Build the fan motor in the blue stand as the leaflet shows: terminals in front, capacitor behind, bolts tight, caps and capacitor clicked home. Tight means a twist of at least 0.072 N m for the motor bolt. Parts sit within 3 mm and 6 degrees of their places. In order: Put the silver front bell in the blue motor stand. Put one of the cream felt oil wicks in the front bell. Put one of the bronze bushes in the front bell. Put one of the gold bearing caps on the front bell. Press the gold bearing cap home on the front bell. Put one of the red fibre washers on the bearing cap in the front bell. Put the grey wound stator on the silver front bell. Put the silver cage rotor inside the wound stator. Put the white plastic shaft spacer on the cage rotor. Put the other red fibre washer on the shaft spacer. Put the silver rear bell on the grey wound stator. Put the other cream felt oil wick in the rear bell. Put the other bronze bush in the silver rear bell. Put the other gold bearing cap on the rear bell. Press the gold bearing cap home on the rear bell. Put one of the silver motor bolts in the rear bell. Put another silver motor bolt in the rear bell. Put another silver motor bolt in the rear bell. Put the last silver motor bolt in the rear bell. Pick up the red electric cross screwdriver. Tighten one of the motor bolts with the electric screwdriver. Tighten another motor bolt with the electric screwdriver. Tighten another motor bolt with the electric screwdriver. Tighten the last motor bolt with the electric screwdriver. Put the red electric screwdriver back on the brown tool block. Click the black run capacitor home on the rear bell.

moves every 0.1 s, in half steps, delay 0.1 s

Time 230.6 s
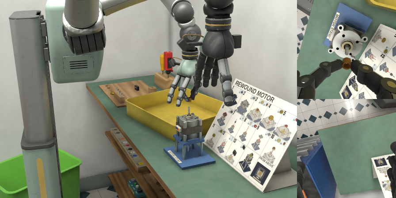C519 R539570480499600500480500598126t500425645i523574647m500574647r477574647e464485480 L535614599500600501576500565009t500515645i523418643m500487646r477418643e509516663

L495498504
hold
hold
hold
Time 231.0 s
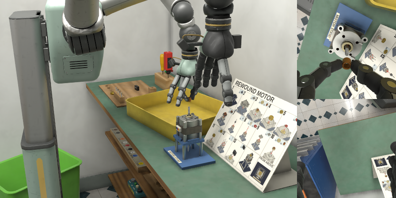C519 R539570480499600500480500598126t500425645i523574647m500574647r477574647e464485480 L535614599500600501576500565009t500515645i523418643m500487646r477418643e509516663

L496506502
L495514504
L497518505
L497516505
L496512502
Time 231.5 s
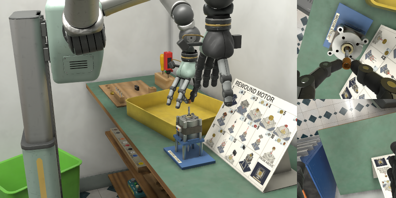C519 R539570480499600500480500598126t500425645i523574647m500574647r477574647e464485480 L535617600500600501576500565009t500515645i523418643m500487646r477418643e510518663

L496508502
hold
hold
hold
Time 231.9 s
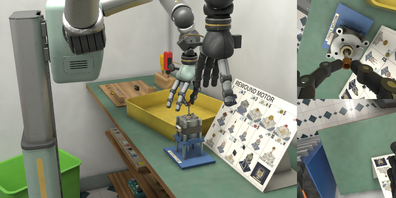C519 R539570480499600500480500598126t500425645i523574647m500574647r477574647e464485480 L535619600500600501576500565009t500515645i523418643m500487646r477418643e510519663

L497500501
L498500499
hold
L497500501
L498502503
L498504503
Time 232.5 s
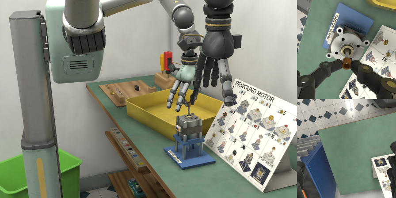C519 R539570480499600500480500598126t500425645i523574647m500574647r477574647e464485480 L535619599500600501576500565009t500515645i523418643m500487646r477418643e510519663

hold
L497502501
L497502501
hold
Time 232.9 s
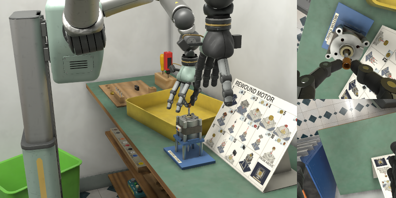C519 R539570480499600500480500598126t500425645i523574647m500574647r477574647e464485480 L535620600500600501576500565009t500515645i523418643m500487646r477418643e511520663

hold
L496504502
L496510502e501502491
L496516502
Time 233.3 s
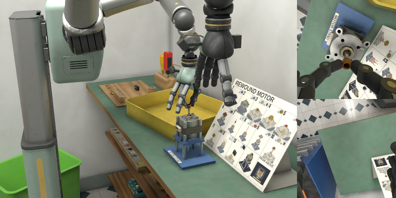C519 R539570480499600500480500598126t500425645i523574647m500574647r477574647e464485480 L535622600500600501576500565009t500515645i523418643m500487646r477418643e511520663

L498522503t500494498m500507498
L499526502
L499524502
L496518502
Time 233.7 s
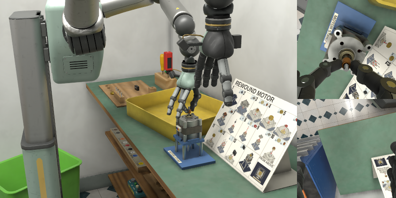C519 R539570480499600500480500598126t500425645i523574647m500574647r477574647e464485480 L535627600500600501576500565010t500514645i523418643m500487647r477418643e512523662

L496512502
hold
hold
hold
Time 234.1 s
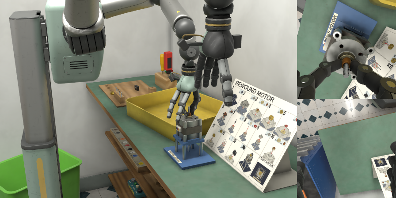C519 R539570480499600500480500598126t500425645i523574647m500574647r477574647e464485480 L535629600500600501576500565010t500514645i523418643m500487647r477418643e512524662

Lt500497499m500504499
Lt500501500m500501500
Lm500499500
Lt500501500
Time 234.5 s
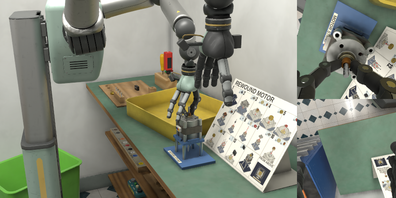C519 R539570480499600500480500598126t500425645i523574647m500574647r477574647e464485480 L535629600500600501576500565012t500515645i523418643m500486647r477418643e512524662

Lt500501500m500499500
Lt500502500m500499500
Lt500503500m500497500
Li500497499r500497499
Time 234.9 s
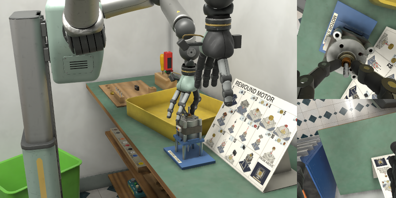C519 R539570480499600500480500598126t500425645i523574647m500574647r477574647e464485480 L535629600500600501576500565015t500517645i523418643m500484647r477418643e512524662

Li500489494m500498499r500489493
Li500487492r500487492
Lt500501500i500487491r500486490
Li500490492r500489492
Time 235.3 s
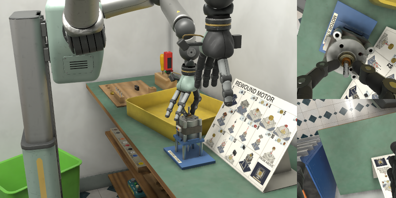C519 R539570480499600500480500598126t500425645i523574647m500574647r477574647e464485480 L535629600500600501576500565018t500518645i523405636m500482646r477405636e512524662

Li500493494r500493494
Li500495496
Lr500498498
L496488502t500504500m500497500
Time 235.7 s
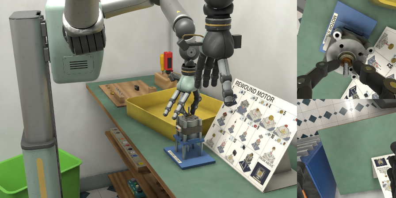C519 R539570480499600500480500598126t500425645i523574647m500574647r477574647e464485480 L535629600500600501576500565019t500519645i523397629m500482646r477399630e512524662

L496468502t500508500m500493500r500499499
L496450502t500511500m500490500
L496442502
L494448515
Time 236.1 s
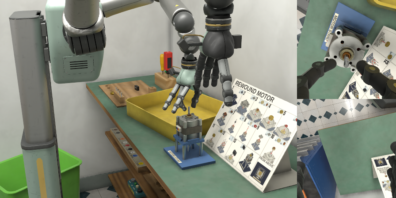C519 R539570480499600500480500598126t500425645i523574647m500574647r477574647e464485480 L535620600500600501576499565036t500528645i523397629m500474646r477398629e510519663

L487462534
L478480561e486480555
L471492589e482484578
L465502607e476494595
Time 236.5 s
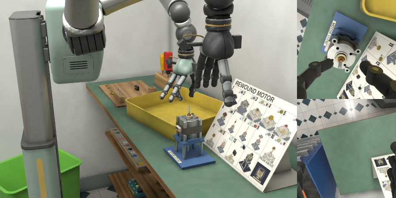C519 R539570480499600500480500598126t500425645i523574647m500574647r477574647e464485480 L531615612500600501576499565040t500530645i523397629m500472646r477398629e507514676

L461508618e468498602
L460512620
L460514620
L460518620
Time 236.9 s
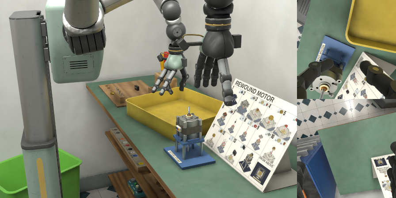C519 R539570480499600500480500598126t500425645i523574647m500574647r477574647e464485480 L523617637500600500576500565040t500530645i523397629m500472646r477398629e498515700

L459518622e436510597
L459518622e428510590
L459518622e419516590
L459520622e413522585
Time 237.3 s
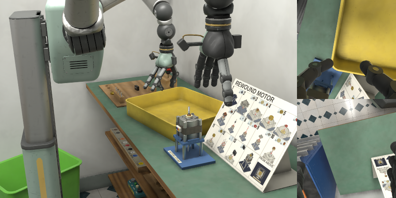C519 R539570480499600500480500598126t500425645i523574647m500574647r477574647e464485480 L515621660500600500576500565041t500530645i523397629m500472646r477398629e487516716

L457520621e406524577
L456520618501500498500e399528568
L453522619
L452522618
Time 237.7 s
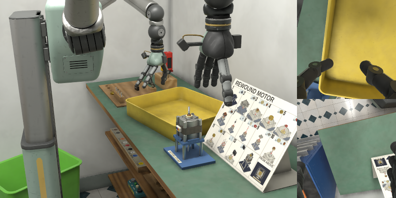C519 R539570480499600500480500598126t500425645i523574647m500574647r477574647e464485480 L505626689500600500576500565041t500530645i523397629m500472646r477398629e459524738

L449522618
L445522616
L446524612
L444526611
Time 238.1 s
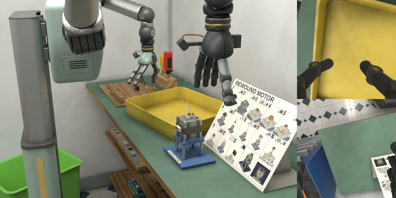C519 R539570480499600500480500598126t500425645i523574647m500574647r477574647e464485480 L494632714500600499576500565041t500530645i523397629m500472646r477398629e432536746

L442524610
L440524611
Re502500501 L436526609e420536490
L434528608e434518489
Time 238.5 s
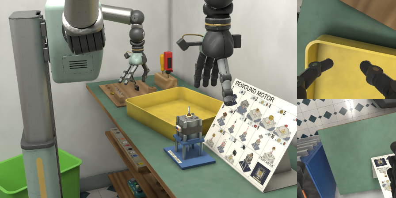C519 R538570480499600500480500598126t500425645i523574647m500574647r477574647e464485480 L482637737500600499576500565041t500530645i523397629m500472646r477398629e413547745

L429528616
L432526608
L435528603
L433530602
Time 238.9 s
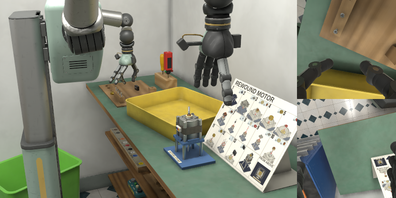C519 R539570480499600500480500598126t500425645i523574647m500574647r477574647e464485480 L469643758500600499576501565041t500530645i523397629m500472646r477398629e403548743

L433530602
L434532600
L436532597
L443532589
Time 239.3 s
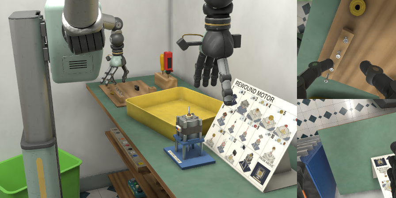C519 R539570480499600500480500598126t500425645i523574647m500574647r477574647e465485480 L453651783500600499576501565041t500530645i523397629m500472646r477398629e401548742

L450532577
L464532553
L476532532
L489524515
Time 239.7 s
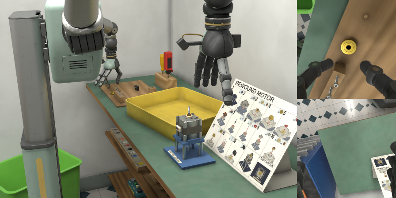C519 R539570480499600500480500598126t500425645i523574647m500574647r477574647e465485480 L445659796500600499576501565041t500530645i523397629m500472646r477398629e409548744

L495510504
hold
hold
hold
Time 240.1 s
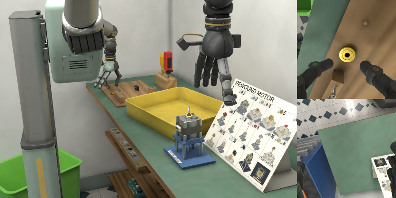C519 R539570480499600500480500598126t500425645i523574647m500574647r477574647e464485480 L444661797500600500576500565041t500530645i523397629m500472646r477398629e410548745

L499498497
L499500497
L501512498
L501526498
L501536498
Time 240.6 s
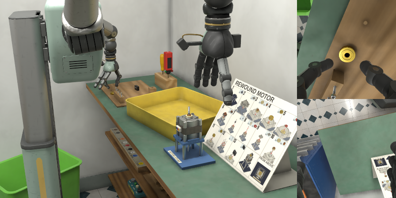C519 R539570480499600500480500598126t500425645i523574647m500574647r477574647e464485480 L444663797500600500576500565041t500530645i523397629m500472646r477398629e412548745

L501538498501500498500
L501530498
L499518497
L499508497
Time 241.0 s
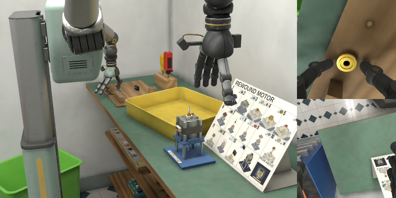C519 R539570480499600500480500598126t500425645i523574647m500574647r477574647e464485480 L445670797500600500576500565040t500530645i523397629m500472646r477398629e416550745

hold
Lm500499501
hold
Lt500498500m500500501
Lt500495500m500504501
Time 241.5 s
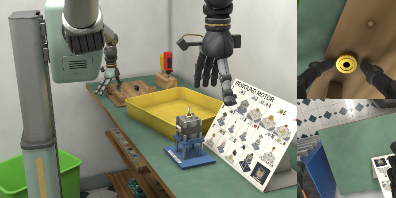C519 R539570480499600500480500598126t500425645i523574647m500574647r477574647e465485480 L445670797500600500576500565040t500531645i523397629m500472646r477398629e416550745

hold
Lt500495500
L500504500t500495500m500505500
Lt500495500
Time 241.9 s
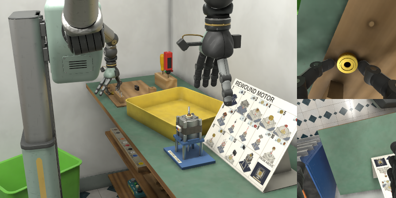C519 R539570480499600500480500598126t500425645i523574647m500574647r477574647e465485480 L445670797500600500576500565034t500526645i523397629m500474646r477398629e416550745

Lt500495500
Lt500495500m500505500
Lt500495500
Lt500499500m500501500
Lt500496498i500501501m500507498r500502502
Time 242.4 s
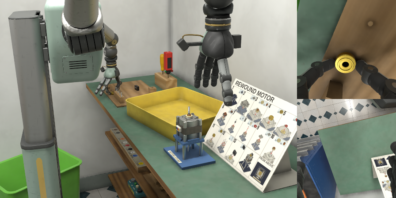C519 R539570480499600500480500598126t500425645i523574647m500574647r477574647e465485480 L445670797500600500576500565029t500522645i523397629m500475647r477398629e416550745

Lt500493498i500505504m500512497r500506505
L498500499t500493498i500508506m500512497
L498484496t500493498r500506505
L499462495t500492497i500506505r500506505
L507440483i500507504r500507505
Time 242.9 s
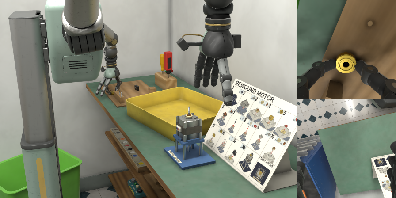C519 R539570480499600500480500598126t500425645i523574647m500574647r477574647e464485481 L445668797500600500576500565027t500522645i523405635m500477646r477404634e413549745

L519428467
L535426444t500493498i500507504m500511497r500507504
L548430426i500507504r500507504
L559438416r500507504
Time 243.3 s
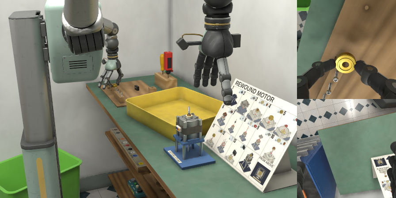C519 R538570480499600500480500598126t500425645i523574647m500574647r477574647e464485481 L451654788501600501576499565027t500521644i523412640m500477646r477412640e402547743

L563446409i500507504r500507504
L566452404i500507503r500506503
L568456401
L568462401
